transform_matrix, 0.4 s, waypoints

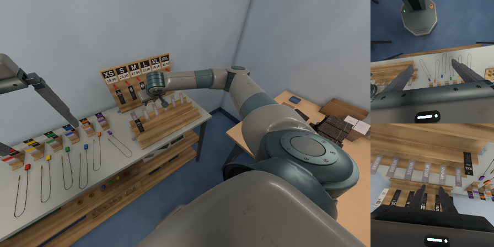R 703 -220 155, 62 -1 -78, 1 100 0, 44. L 473 131 372, 0 0 -100, 0 100 0, 128. Base. Camera 119 -47 619, 53 -39 -75, -60 -80 0
right matrix: -0.782 0.007 0.623 0.703 0.005 1.000 -0.006 -0.220 -0.623 -0.001 -0.782 0.155; gripper: 0.044
left matrix: -1.000 0.000 -0.003 0.473 0.000 1.000 0.002 0.131 0.003 0.002 -1.000 0.372; gripper: 0.128
base: 0.000 0.000 0.000

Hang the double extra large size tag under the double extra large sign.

right matrix: -0.856 0.009 0.517 0.627 0.006 1.000 -0.008 -0.109 -0.517 -0.004 -0.856 0.129
left matrix: -1.000 0.000 -0.002 0.473 0.000 1.000 0.000 0.131 0.002 0.000 -1.000 0.373
